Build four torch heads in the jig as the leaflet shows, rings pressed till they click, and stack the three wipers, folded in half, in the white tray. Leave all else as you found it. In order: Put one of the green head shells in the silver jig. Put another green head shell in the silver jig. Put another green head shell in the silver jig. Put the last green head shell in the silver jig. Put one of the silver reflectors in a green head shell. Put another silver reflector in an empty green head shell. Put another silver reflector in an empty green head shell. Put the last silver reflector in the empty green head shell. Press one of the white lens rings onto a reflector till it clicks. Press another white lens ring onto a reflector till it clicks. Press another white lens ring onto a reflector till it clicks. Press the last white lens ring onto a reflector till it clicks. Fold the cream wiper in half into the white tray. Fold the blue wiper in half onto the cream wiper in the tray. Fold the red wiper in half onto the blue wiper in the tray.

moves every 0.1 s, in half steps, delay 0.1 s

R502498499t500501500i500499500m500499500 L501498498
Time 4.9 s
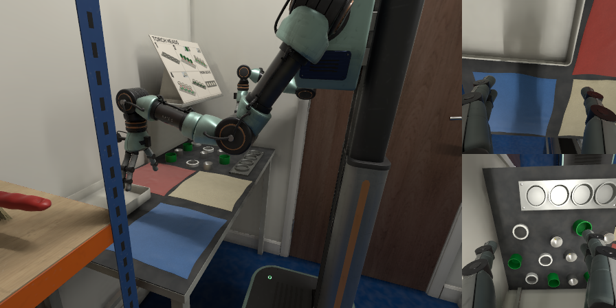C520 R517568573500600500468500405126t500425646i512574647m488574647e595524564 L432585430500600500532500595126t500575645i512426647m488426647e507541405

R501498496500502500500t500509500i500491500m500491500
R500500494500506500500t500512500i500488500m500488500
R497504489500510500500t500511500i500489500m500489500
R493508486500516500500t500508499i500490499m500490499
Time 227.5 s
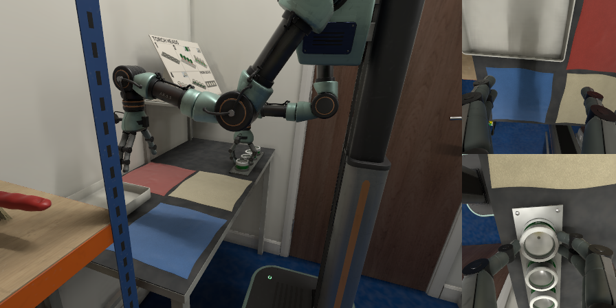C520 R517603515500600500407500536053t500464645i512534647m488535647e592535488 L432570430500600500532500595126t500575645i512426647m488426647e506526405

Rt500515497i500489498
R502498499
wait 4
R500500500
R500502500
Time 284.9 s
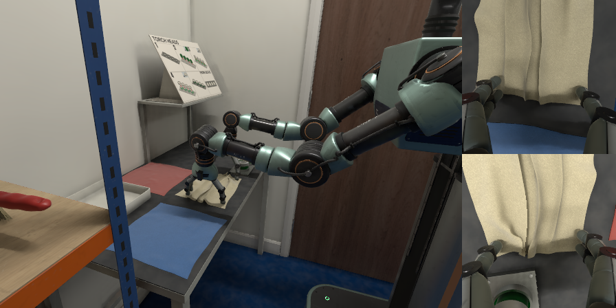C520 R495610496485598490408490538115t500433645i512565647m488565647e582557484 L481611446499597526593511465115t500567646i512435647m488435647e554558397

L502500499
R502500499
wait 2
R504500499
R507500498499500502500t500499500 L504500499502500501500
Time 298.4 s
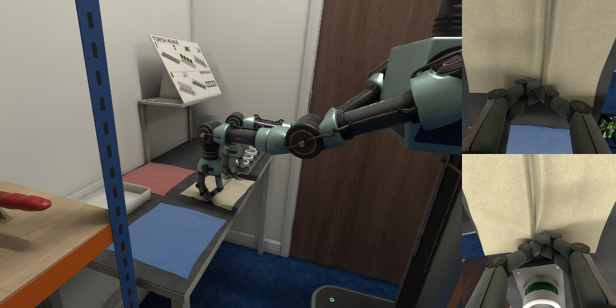C520 R506611494499600501411499545000t500495642i512505644m488507645e586555478 L485612449498600501591502459000t500504642i512494645m488495644e552541405

R504464499e497462503 L505464497e496458499
R504478499e497476503 L505478497e496472501
hold
hold
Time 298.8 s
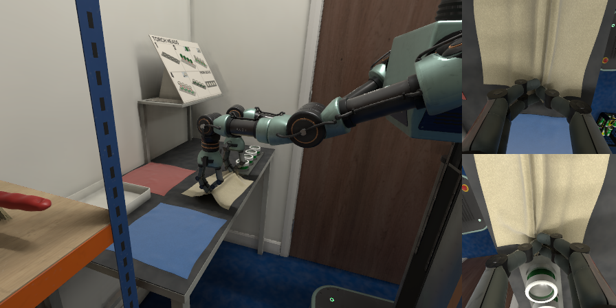C520 R506605494499600501411498545000t500495642i512505644m488507645e586548478 L485605449498600501591502459000t500504642i512494645m488495644e552534405

R500498500
hold
hold
R504492499 L505492497
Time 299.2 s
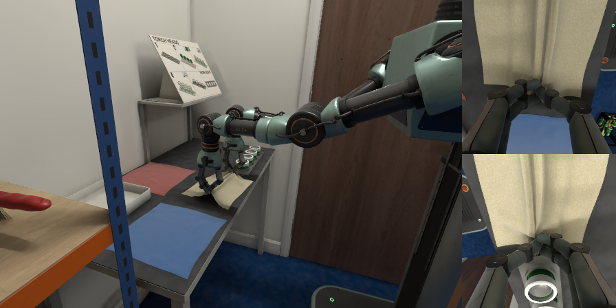C520 R506605494499600501411499545000t500495642i512505644m488507645e586548478 L485605449498600501591502460000t500504642i512494645m488495644e552534405

R504488499 L505488497
R503482497499500498500 L505482495499502498500
R503476497497502495500 L503474495
R503466495495502495500 L503466495499502498500
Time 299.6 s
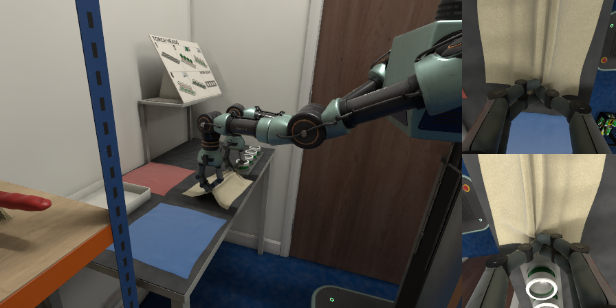C520 R507603493500600501411499545000t500495642i512505644m488507645e585548478 L485603449499600501591501459000t500504642i512494645m488495644e553535405

R505460495495502495500 L506462493499502496500
R505458495496502493500 L506458493501502496500
R506460493494500492500 L506458491501502496500
R506458491494500490500 L507460489499504496500
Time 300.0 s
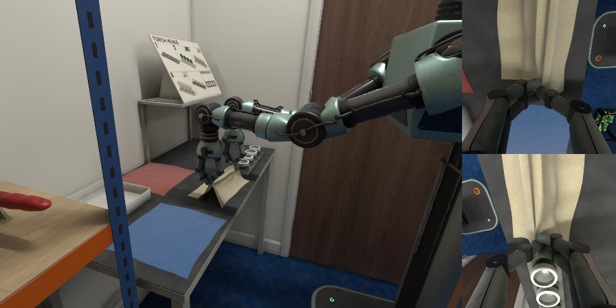C520 R507596492504600497411505546000t500495642i512505644m488507645e583545479 L485595448501600501591499458000t500504642i512494645m488495644e553535405

R507460489495502486500 L505460489
R506460487494502484500 L504458485501502498500
R505460483493502481500 L505460481501504498500
R506464479494502482500 L506464479
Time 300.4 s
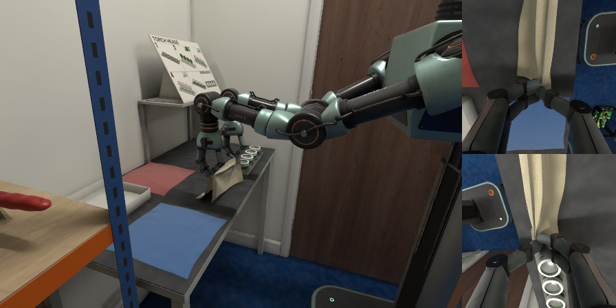C520 R508587490514599493413515546000t500495642i512505644m488507645e579538480 L486587446504600501590497456000t500504642i512494645m488495644e553536405

R505466472496502482500 L505468474500504500500
R504474468496502484500 L503474468501504502500
R504478462497502489500 L500480463500504506500
R503486457498502493500 L496486460500504508500
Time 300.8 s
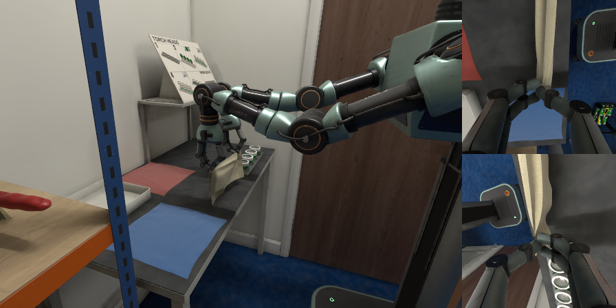C520 R509580485527596489416528547000t500495642i512505644m488507645e573526481 L487580440503600501588498453000t500504642i512494645m488495644e554539403

R502492455499502496500 L494492459500504508500
R502494453 L495496457499504510500
R504494455501500498500 L493496457499504510500
R503496459 L496496462500504508500
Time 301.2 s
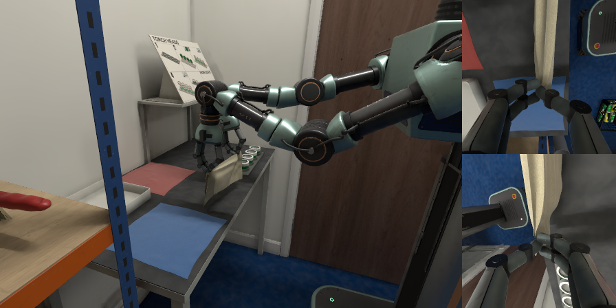C520 R508579475530595488418532548000t500495642i512505644m488507645e571521477 L485579431496600502587504451000t500504642i512494645m488495644e556545399

R503496468500502500500 L496496468498502506500
R506496479 L497496479498502506500
R506496487 L501496488
hold
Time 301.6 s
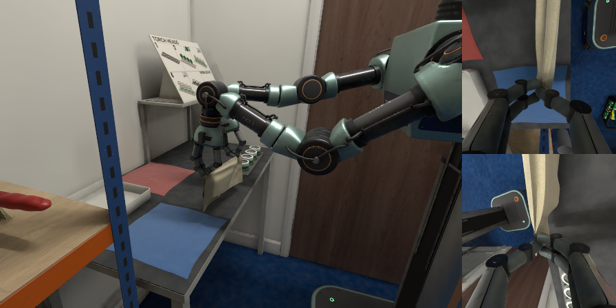C520 R508578468531594488419533548000t500495642i512505644m488507645e570519474 L484578424491600501585508449000t500504642i512494645m488495644e558549395

hold
hold
hold
R506498500501500498500 L500498500
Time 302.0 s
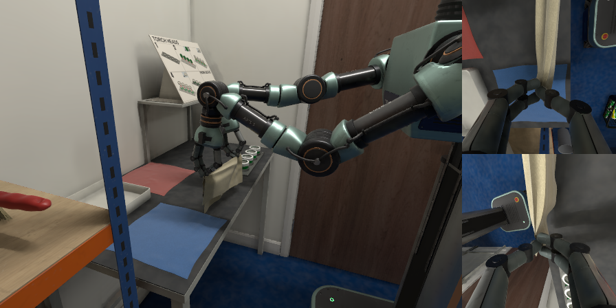C520 R508578467531594488419533548000t500495642i512505644m488507645e570519473 L484578424491600501585509449000t500504642i512494645m488495644e558549395

L499498502
hold
hold
hold
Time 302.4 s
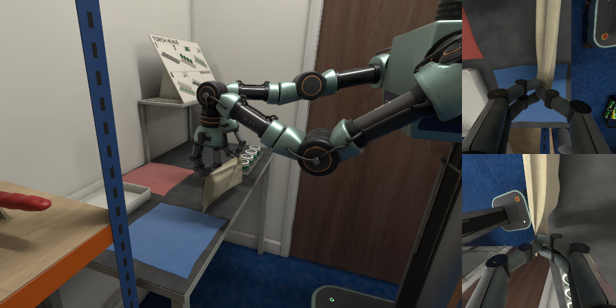C520 R508578467532594488419534548000t500495642i512505644m488507645e569516474 L483578424491600501585509448000t500504642i512494645m488495644e558549395

hold
hold
hold
hold
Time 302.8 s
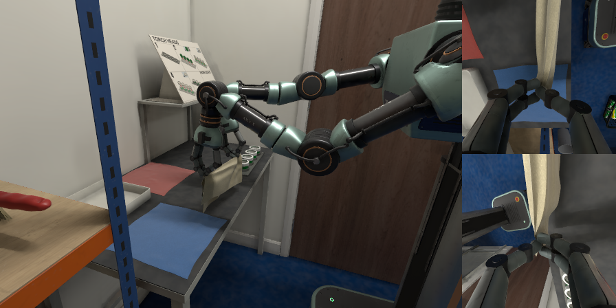C520 R508578467532594488419534548000t500495642i512505644m488507645e569516474 L483578424491600501585509449000t500504642i512494645m488495644e558549395

hold
hold
hold
B502500501
B508502503
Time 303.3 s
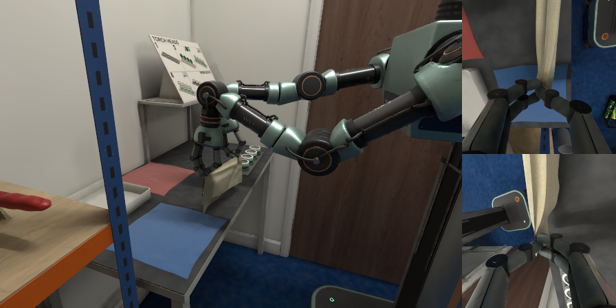C520 R508578467532594488419534548000t500495642i512505644m488507645e569516474 L483578424491600501585509449000t500504642i512494645m488495644e558549395

B517504506
B526506509
B534507512
B541509514
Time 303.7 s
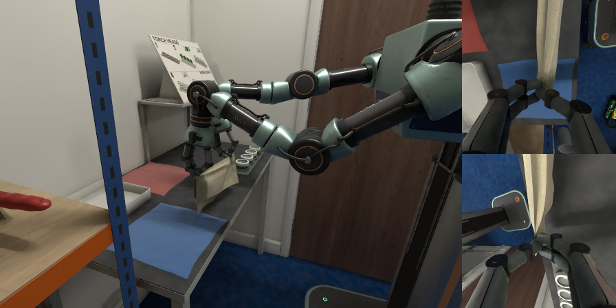C520 R499578465532594489418533547000t500495642i512505644m488507645e561516473 L475578422490600501586509450000t500504642i512494645m488495644e551549394

B547511516
B553512518
B554512519
B558513521
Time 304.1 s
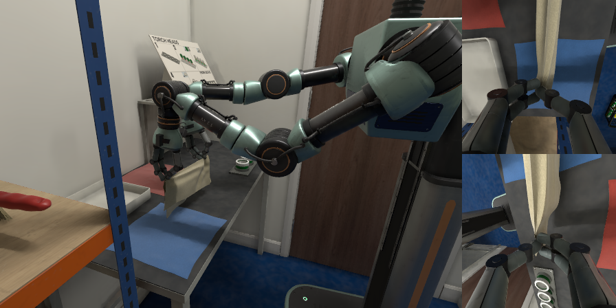C520 R474578459533594490416533542000t500495642i512505644m488507645e538516471 L453578415490600500589509455000t500504642i512494645m488495644e532549392

B557513520
B557513520
B555513519
B551512518
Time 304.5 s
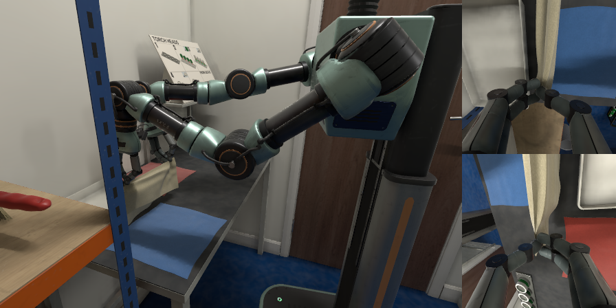C520 R445579451533594492413534537000t500495642i512505644m488507645e509516467 L427578405491600500591509460000t500504642i512494645m488495644e508549387

B547511517
B540509514
B534507512
B525505509
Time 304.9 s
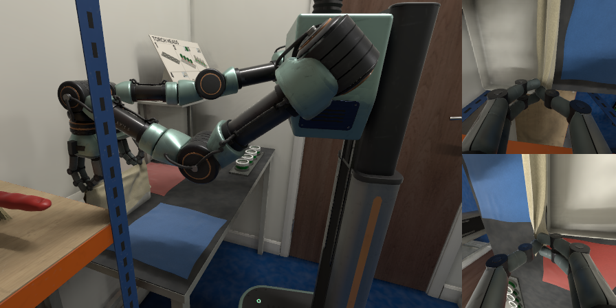C520 R424578443534594494412534533000t500496642i512505644m488507645e485516461 L407578397491600500593509465000t500504642i512494645m488495644e488549382

B517504506
B509502503
hold
hold
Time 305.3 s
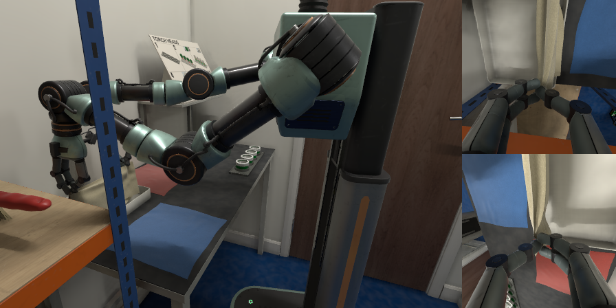C520 R417579440534594495411534532000t500496642i512505644m488507645e476516459 L401578394491600499594509466000t500504642i512494645m488495644e481549380

hold
hold
hold
hold
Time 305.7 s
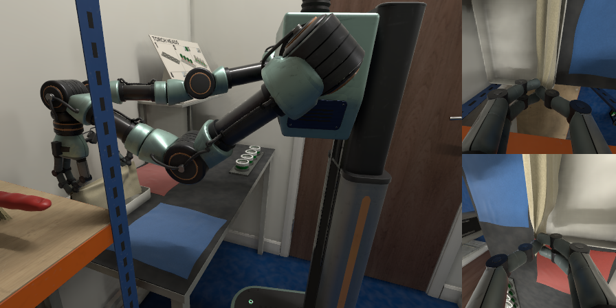C520 R418578441534594495411534532000t500496642i512505644m488507645e476516459 L402578394491600499594509466000t500504642i512494645m488495644e481549380

hold
hold
hold
hold
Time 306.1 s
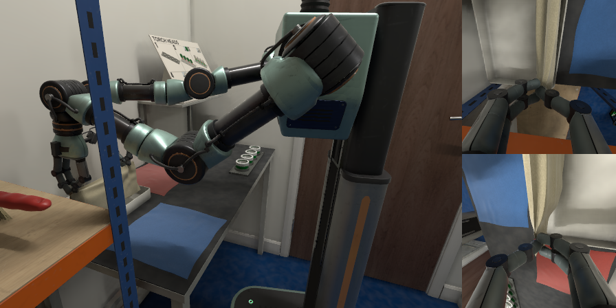C520 R417578441534594495411533532000t500496642i512505644m488507645e476516459 L402578394490600499594509466000t500504642i512494645m488495644e480549380

hold
hold
hold
hold
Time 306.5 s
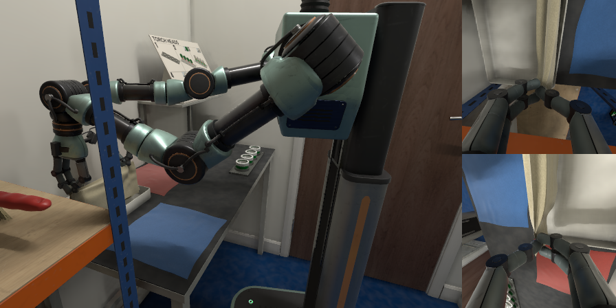C520 R417578441534594495411534532000t500496642i512505644m488507645e476516459 L402578394491600499594509466000t500504642i512494645m488495644e480549380

hold
hold
hold
hold
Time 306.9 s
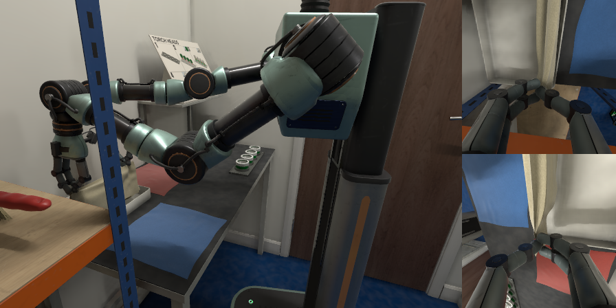C520 R417578441534594495411534532000t500496642i512505644m488507645e476516459 L402578394491600499594509466000t500504642i512494645m488495644e480549380

hold
hold
hold
hold
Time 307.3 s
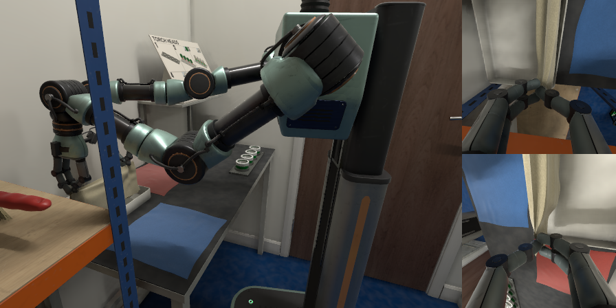C520 R417578441534594495411534532000t500496642i512505644m488507645e476516459 L402578394491600499594509466000t500504642i512494645m488495644e480549380

hold
hold
hold
hold
